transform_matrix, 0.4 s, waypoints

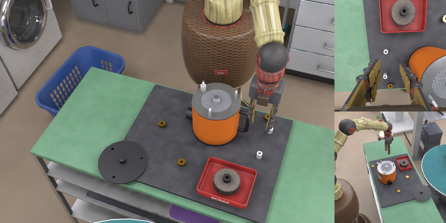R 652 128 1068, -1 -1 -100, -29 -96 1, 44. Base. Camera 1472 -16 2124, -62 -12 -78, -10 99 -7
matrix: 0.957 -0.291 -0.010 0.652 -0.291 -0.957 -0.007 0.128 -0.008 0.009 -1.000 1.068; gripper: 0.044
base: 0.000 0.000 0.000

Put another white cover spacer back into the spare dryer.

matrix: 0.957 -0.291 0.002 0.664 -0.291 -0.957 0.003 0.142 0.001 -0.003 -1.000 0.938
